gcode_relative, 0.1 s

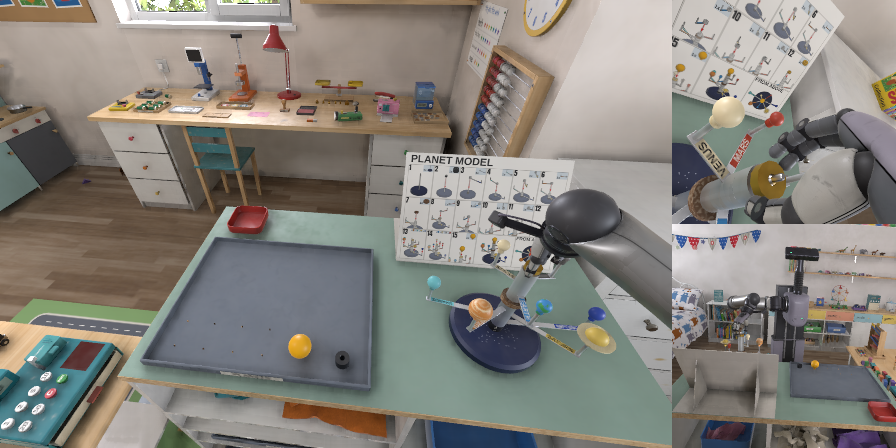R 437 -418 1030, 0 0 -100, 60 -80 0, 34, tips 13 16 104, 20 63 106, 6 62 105, -9 33 55. Base. Head -8 41. Camera 134 -14 1437, 75 -10 -65, -14 -99 0

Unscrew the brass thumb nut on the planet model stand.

G91 G1 X0.0 Y0.0 Z0.0 A0.0 B0.0 C0.0 S24.0
